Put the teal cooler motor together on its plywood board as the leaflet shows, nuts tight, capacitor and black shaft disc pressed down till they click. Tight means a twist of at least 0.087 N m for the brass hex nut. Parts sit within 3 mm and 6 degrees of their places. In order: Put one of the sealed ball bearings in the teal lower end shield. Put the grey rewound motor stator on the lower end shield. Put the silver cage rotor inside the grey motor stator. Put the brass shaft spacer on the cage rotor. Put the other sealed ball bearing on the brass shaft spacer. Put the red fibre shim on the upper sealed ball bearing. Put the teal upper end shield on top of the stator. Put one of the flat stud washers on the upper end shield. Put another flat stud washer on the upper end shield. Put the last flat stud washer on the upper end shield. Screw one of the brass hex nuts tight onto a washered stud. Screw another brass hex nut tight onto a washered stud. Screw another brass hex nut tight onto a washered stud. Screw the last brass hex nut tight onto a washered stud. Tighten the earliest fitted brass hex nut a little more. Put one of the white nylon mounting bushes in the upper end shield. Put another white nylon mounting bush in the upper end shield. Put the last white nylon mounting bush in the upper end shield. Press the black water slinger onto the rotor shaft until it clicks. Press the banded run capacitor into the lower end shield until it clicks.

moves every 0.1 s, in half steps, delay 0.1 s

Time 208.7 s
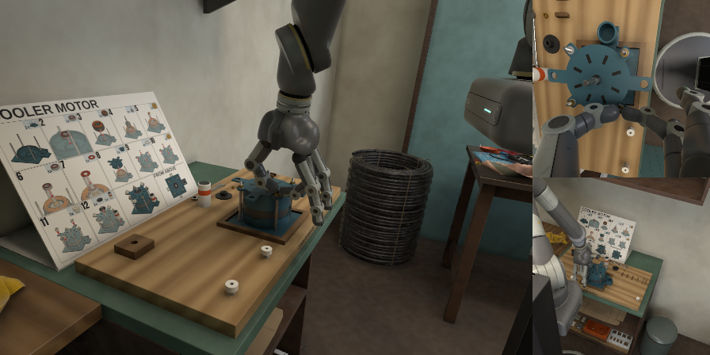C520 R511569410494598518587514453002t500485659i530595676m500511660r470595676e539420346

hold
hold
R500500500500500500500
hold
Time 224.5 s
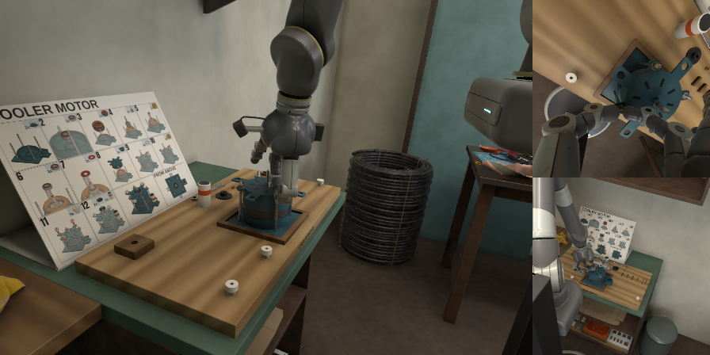C520 R511569411494598518484482597004t500485659i530624657m500512661r470625657e542410372

R500500500501512502500t500513490i500493506m500479485r500493506
R500500500498524504500t500517487i500493506m500474481r500493506
R500500500497534507500t500517488i500492506r500492506
R501500502499542508500t500518488i500492506m500473481r500492506
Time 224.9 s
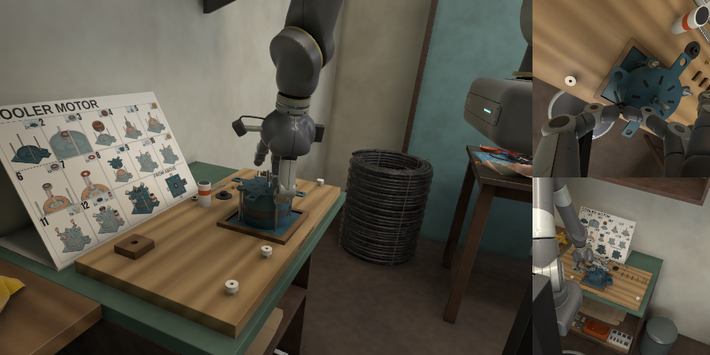C520 R511569411494598518493482598003t500486658i530619662m500512660r470619662e542411371

R500500500499546508500i500492506r500492506
R500500500499546508500i500492505r500492505
R501500502497548510500i500492505r500492505
R501500502497548510500i500492505
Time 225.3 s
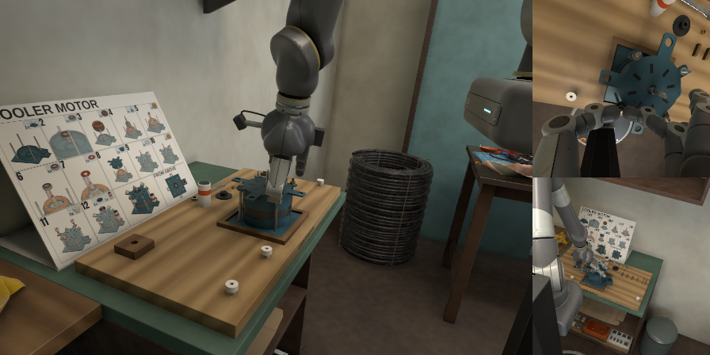C520 R511569411494598518527484595002t500486659i530610669m500512660r470609669e542411367

R500502500497538507500i500492504r500494503
R500502500501526504500
R500500500501512502500i500496502r500496502
Ri500495502r500495502
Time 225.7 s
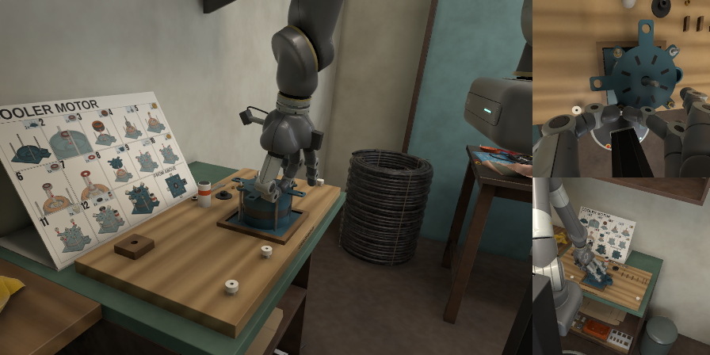C520 R511569411494598518554488583002t500486659i530600674m500512660r470601674e541412365

R500502500500500500500
hold
Rr500497501
R500500500500502500500
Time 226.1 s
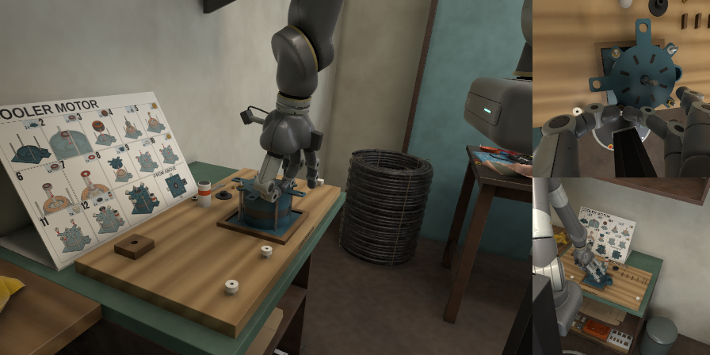C520 R511569411494598518555488582002t500486659i530595676m500512660r470596675e541412364

R500500500500516503500
R500502500497534507500
R500502500499542508500
R502500499499546508500
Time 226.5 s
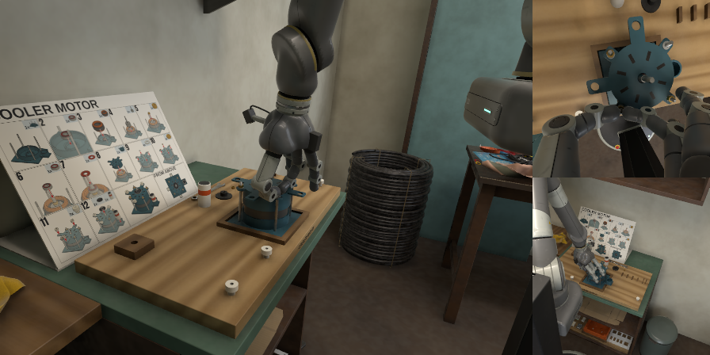C520 R511569411494598518566491575002t500486659i530595676m500512660r470594676e541413363

R502502499496546508500
R500502500496546508500
R502502499499546508500
R502502499499546508500
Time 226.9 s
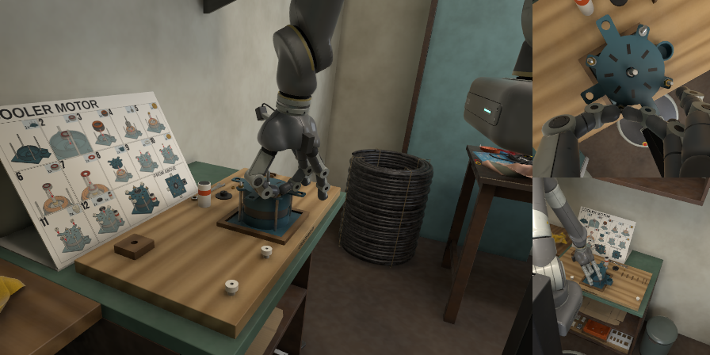C520 R511569411494598517588497548002t500486659i530595676m500511660r470594676e540414359

R502502499497546510500
R500502500496544508500
R500502500499536506500
R500502500501526504500
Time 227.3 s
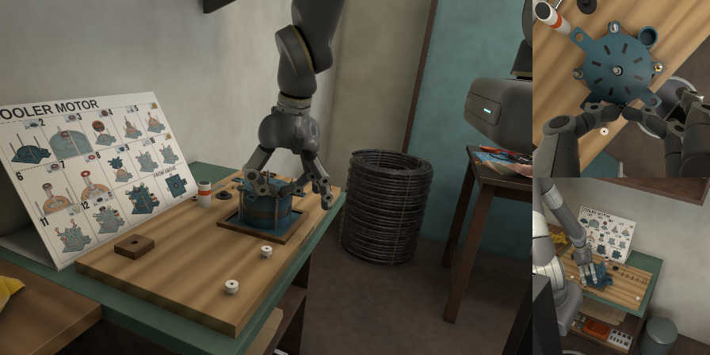C520 R511569411494598517599504516003t500486659i530595676m500512660r470594676e540416354

R500502500500514503500
hold
hold
Rt500510494m500485492
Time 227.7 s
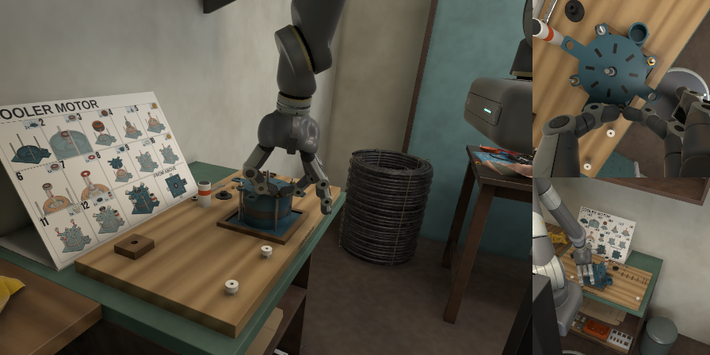C520 R511569410494598518600506504003t500486659i530595676m500512660r470594676e540418352

Rt500499500m500499500
Rt500498500m500501500
Rt500497500m500503500
Rt500496500m500504500
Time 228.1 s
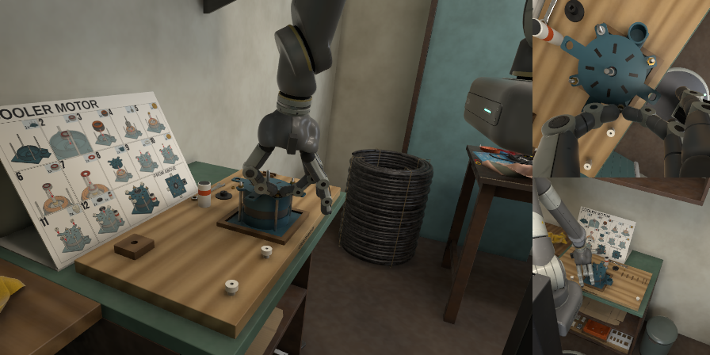C520 R511569410494598518600506504004t500485659i530595676m500512661r470594676e540418352

Rt500497500
Ri500511494m500501500r500511494
Rt500501499i500517491r500520489
Ri500517490
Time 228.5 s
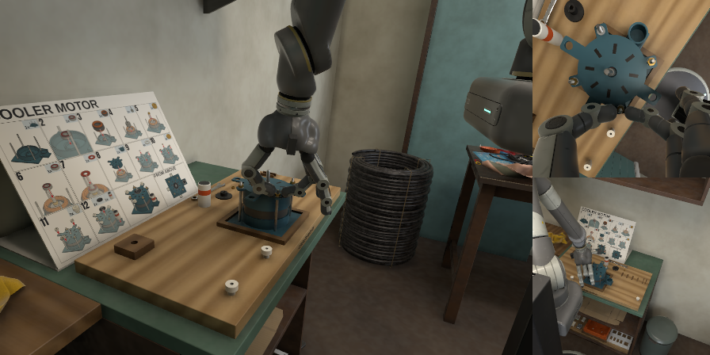C520 R511570410494598518600506504011t500481659i530597675m500515661r470596675e540418352

Ri500516490r500514491
Rt500501499i500513490r500512491
Ri500510492r500510492
Ri500505496
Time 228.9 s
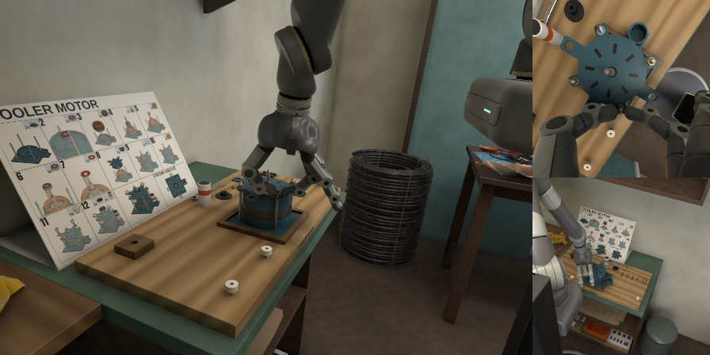C520 R511570410494598518600506504010t500482658i530620662m500515661r470617663e540418352

Ri500503497r500503497
Ri500505496
R500492500t500498500m500502499r500501499
R500478500
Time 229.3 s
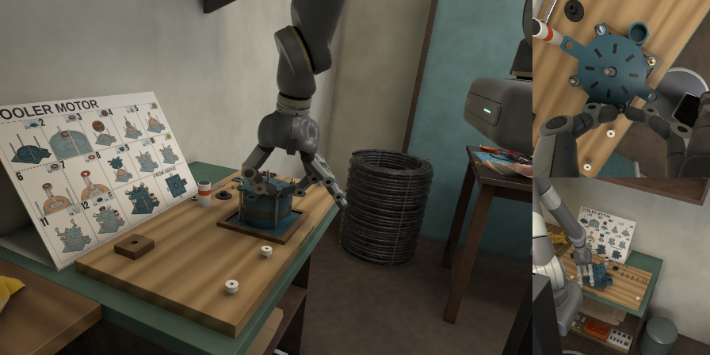C520 R511570410494598518600506504009t500483658i530622659m500515661r470624657e540418352

R499462508500494500500
R494446519497484500500
R483448544496470498500
R469464576495458496500
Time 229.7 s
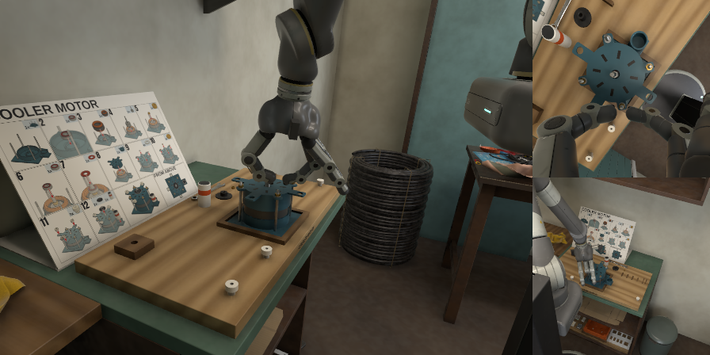C520 R510562412493598517599506509013t500481658i530624657m500517660r470624657e545413352

R460486592494450495500
R460502592494446495500
R464512590494444495500e465524596
R460520592494440495500
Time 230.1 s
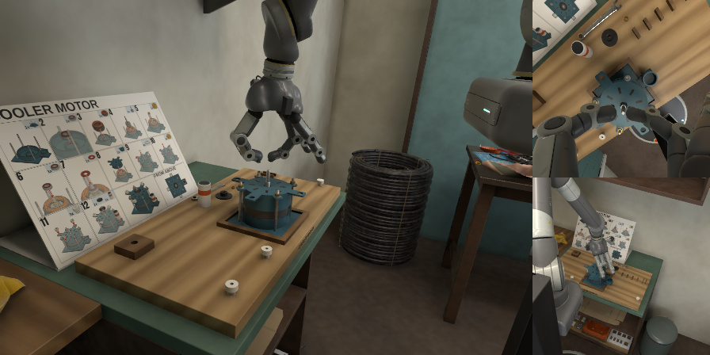C520 R502558430492599510590503544013t500481658i530625657m500517660r470624657e541412371

R457532597495434493500
R456540600495434493500
R458546596495434493500
R461552590498438494500
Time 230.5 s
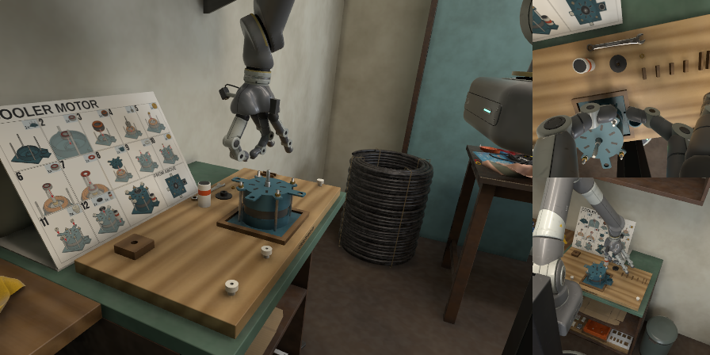C520 R493564451495600502558501581013t500481658i530625657m500517660r470624657e532422392

R465558582499446496500
R473558561500458497500
R480554541502470499500
R488542521502482499500
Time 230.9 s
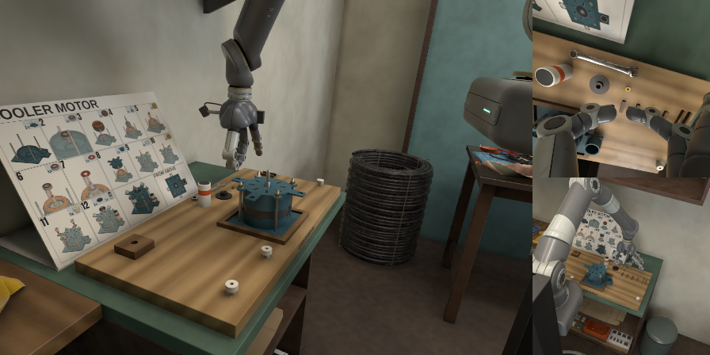C520 R486576469500600499520501598013t500481658i530625657m500517660r470624657e527439410

R496528508503490500500
R497512500
hold
hold
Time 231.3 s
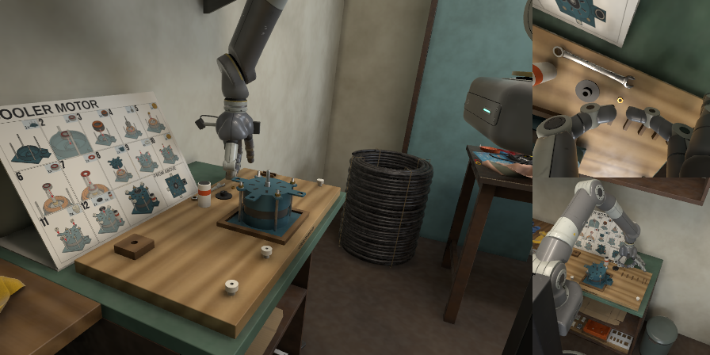C520 R485583472500600500511500599013t500481658i530625657m500517660r470624657e525445414

hold
R499512498500494500500
R499524498500490500500
R500532500500492500500
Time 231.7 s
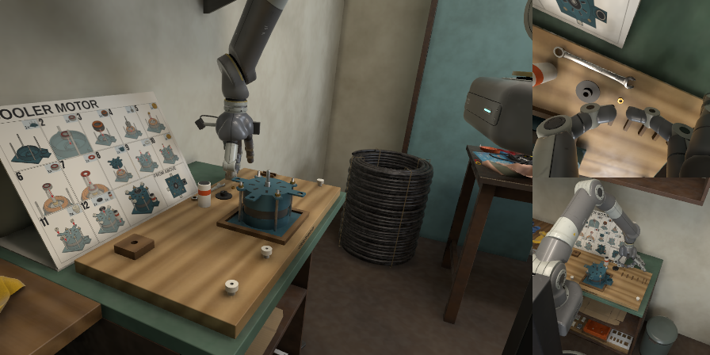C520 R484584471500600500509500600013t500481658i530625657m500517660r470624657e525445414

R501532502500494500500
R500524500
R500514500
hold
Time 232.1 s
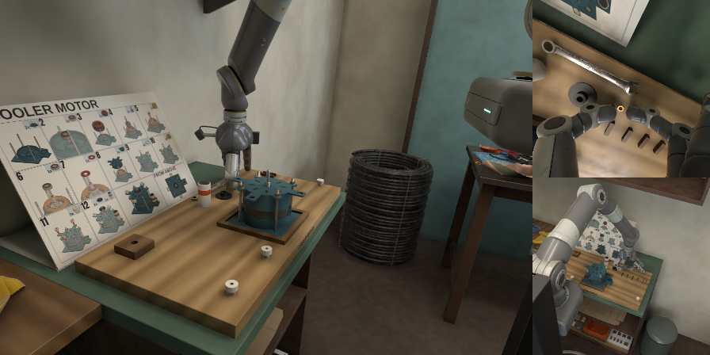C520 R484590471500600500504500600013t500481658i530625657m500517660r470624657e524450416

hold
hold
Rt500506500m500495500
hold
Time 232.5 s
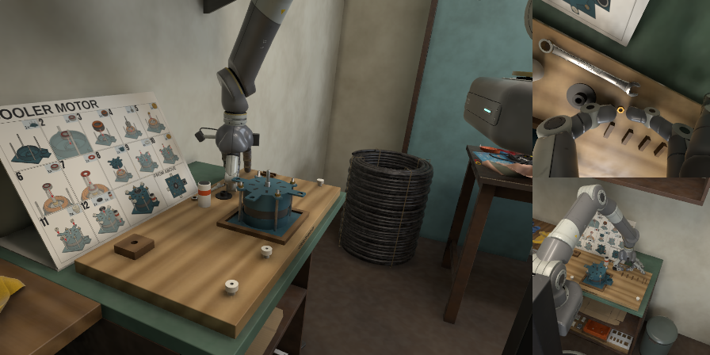C520 R485591471500600500504500600013t500481658i530625657m500517660r470624657e524450416

R500498500
Rt500504500m500495500
Rt500499500m500499500
Rt500501498i500497503m500496498r500497503
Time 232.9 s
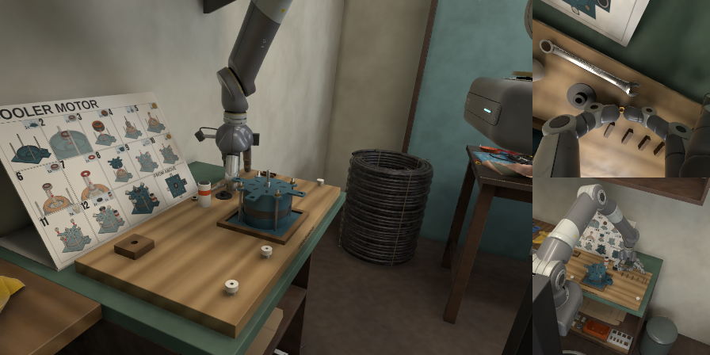C520 R484591471500600500504500600004t500486659i530625657m500513661r470624657e524450416

R500496500i500493506m500496497r500494505
R500490500t500503498i500493506m500495498r500493506
R500474497500492500500i500494505m500496498r500492506
R503454493500478500500i500494505r500492506
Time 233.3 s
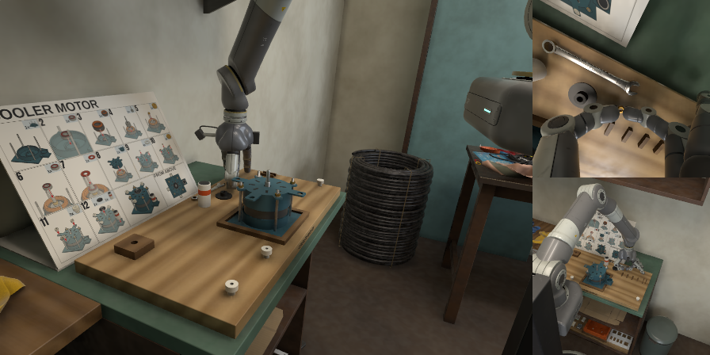C520 R485589471500600500503500600004t500485658i530618662m500512660r470619662e525449416

R507436483500456500500i500495504r500492506
R517428468500430500500i500497502r500493505
R523432457500412500500r500493504
R527442451499406498500
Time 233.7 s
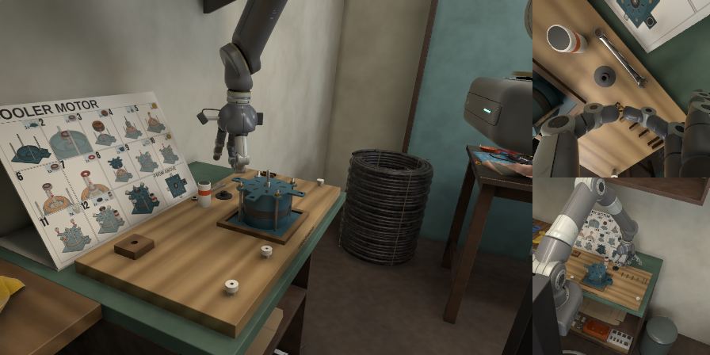C520 R487575466499600501462499593004t500485658i530612667m500512660r470610668e530436414

R528450446499406498500
R528456443499406498500
R531460441499406498500
R534464434499406498500
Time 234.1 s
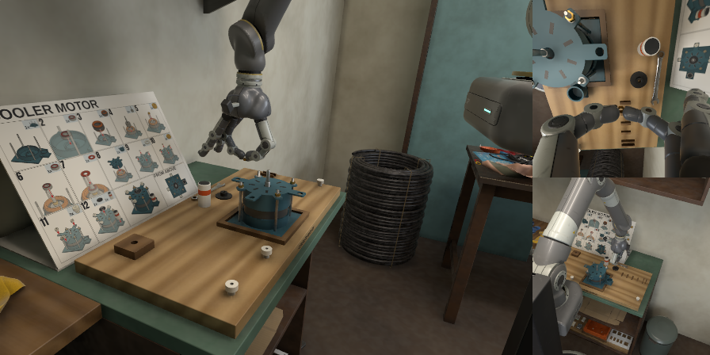C520 R493564454499600500410499544004t500485658i530609670m500512660r470606670e541421413

R532472435500416497500
R530484442500434497500
R521500458499458498500
R512514479499480498500
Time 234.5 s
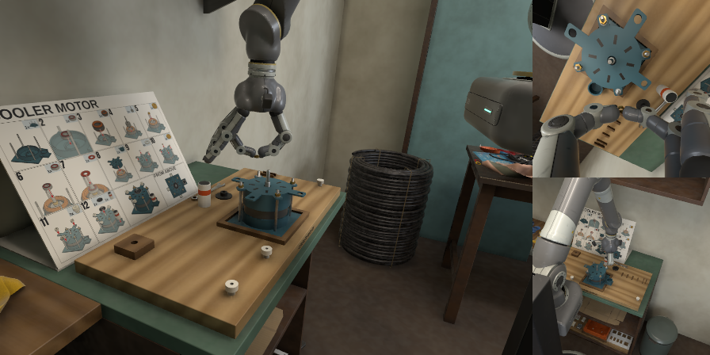C520 R500559441499600501401499487004t500485658i530609670m500512660r470606670e550411411

R504516492499492498500
hold
hold
hold
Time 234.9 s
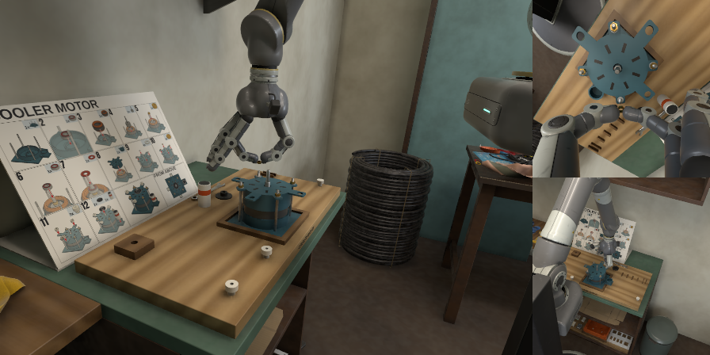C520 R501562439500600500402500481004t500485658i530609670m500512660r470606670e550411411

hold
R501510502
R501520502
R498522501
